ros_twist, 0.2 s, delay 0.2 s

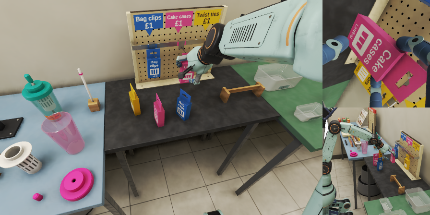R 596 -53 173, 70 -1 -71, 71 -1 70, 68, tips 0 -49 147, 37 18 147, -32 18 147. Base. Camera 85 191 517, 67 -16 -72, -24 -97 0

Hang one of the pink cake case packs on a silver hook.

twist: {linear: {x: 0.060, y: -0.003, z: 0.004}, angular: {x: 0.05, y: 0.03, z: 0.13}}
gripper: {position: 0.054}
thumb: {thumb_x: 0.000, thumb_y: 0.000, thumb_z: 0.000}
index: {index_x: 0.000, index_y: 0.000, index_z: 0.000}
middle: {middle_x: 0.000, middle_y: 0.000, middle_z: 0.000}
cmd_vel: {linear: {x: 0.000, y: 0.000}, angular: {z: 0.00}}
